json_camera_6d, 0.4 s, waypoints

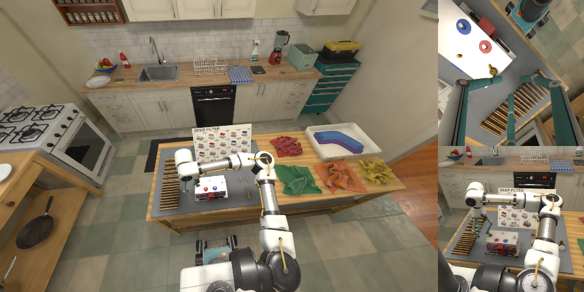R -184 243 892, -8 63 77, -93 23 -28, 45, tips 0 -29 199, 25 14 200, -25 15 200. Base. Camera 1004, 0 -61 -80
{"arm": {"position": [-0.184, 0.243, 0.892], "rotation": [0.352, 0.743, -0.569, -0.933, 0.226, -0.281], "gripper": 0.045, "thumb": [0.000, -0.029, 0.199], "index": [0.025, 0.014, 0.200], "middle": [-0.025, 0.015, 0.200]}, "base": [0.000, 0.000, 0.000]}

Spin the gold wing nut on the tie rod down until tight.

{"arm": {"position": [-0.148, 0.234, 0.900], "rotation": [0.609, 0.632, -0.478, -0.790, 0.431, -0.436], "gripper": 0.045, "thumb": [0.000, -0.028, 0.199], "index": [0.025, 0.014, 0.200], "middle": [-0.026, 0.015, 0.200]}, "base": [0.000, 0.000, 0.000]}
